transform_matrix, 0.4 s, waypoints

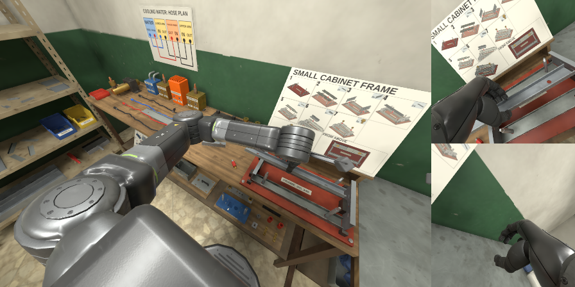R 502 -410 237, 34 -42 -84, 75 -42 51, 33, tips 15 23 124, 24 70 125, 7 71 125, -10 40 66, -22 39 60. L 456 -7 153, 3 -8 -100, -100 0 -4, 23, tips 15 -26 125, 21 -64 126, 4 -64 125, -12 -64 122, -28 -61 109. Base. Head 34 46. Camera 66 44 579, 57 40 -72, 56 -83 -1
right matrix: 0.565 0.754 0.336 0.502 0.807 -0.418 -0.417 -0.410 -0.174 0.507 -0.844 0.237; gripper: 0.033; thumb: 0.015 0.023 0.124; index: 0.024 0.070 0.125; middle: 0.007 0.071 0.125; ring: -0.010 0.040 0.066; little: -0.022 0.039 0.060
left matrix: -0.007 -0.999 0.035 0.456 -0.996 0.004 -0.085 -0.007 0.085 -0.035 -0.996 0.153; gripper: 0.023; thumb: 0.015 -0.026 0.125; index: 0.021 -0.064 0.126; middle: 0.004 -0.064 0.125; ring: -0.012 -0.064 0.122; little: -0.028 -0.061 0.109
base: 0.000 0.000 0.000
head: 0.600 0.798

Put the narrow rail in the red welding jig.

right matrix: 0.561 0.755 0.340 0.501 0.810 -0.413 -0.417 -0.410 -0.175 0.509 -0.843 0.238; middle: 0.006 0.070 0.125; ring: -0.010 0.041 0.064; little: -0.021 0.040 0.059
left matrix: -0.014 -0.999 0.039 0.433 -0.996 0.010 -0.090 -0.069 0.090 -0.040 -0.995 0.128; gripper: 0.009; thumb: 0.016 -0.048 0.118; index: 0.021 -0.050 0.122; middle: 0.004 -0.060 0.123; ring: -0.013 -0.060 0.121
